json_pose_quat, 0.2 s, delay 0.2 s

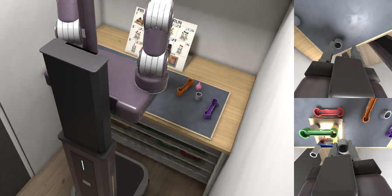R 370 -99 222, -1 -1 -100, 20 -98 1, 33. L 286 328 100, 0 -1 -100, -65 -76 1, 56. Base. Camera -679 -491 1111, 64 27 -72, 45 -89 6
{"right": {"position": [0.370, -0.099, 0.222], "rotation": [0.004, 0.995, 0.100, -0.004], "gripper": 0.033}, "left": {"position": [0.286, 0.328, 0.100], "rotation": [0.004, 0.939, -0.343, 0.004], "gripper": 0.056}, "base": [0.000, 0.000, 0.000]}

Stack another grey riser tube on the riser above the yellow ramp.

{"right": {"position": [0.386, -0.059, 0.239], "rotation": [0.001, 0.995, 0.100, -0.004], "gripper": 0.023}, "left": {"position": [0.283, 0.358, 0.066], "rotation": [0.002, 0.956, -0.294, 0.001]}}
